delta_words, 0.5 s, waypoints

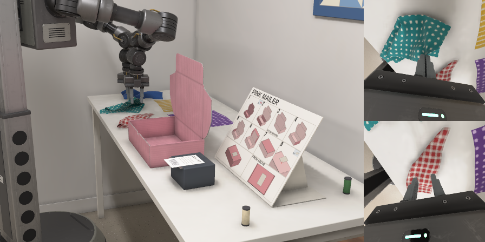R -208 530 2082, -2 100 7, 98 0 21, 33. L -261 556 2253, 0 100 0, 96 0 -28, 2. Base. Camera 1412, 0 29 96, 100 -1 0

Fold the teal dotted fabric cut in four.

R left 11 down 7 away 52 tipnear 1 cw 7 L right 4 up 26 away 58 ccw 4 close 2 B500500500
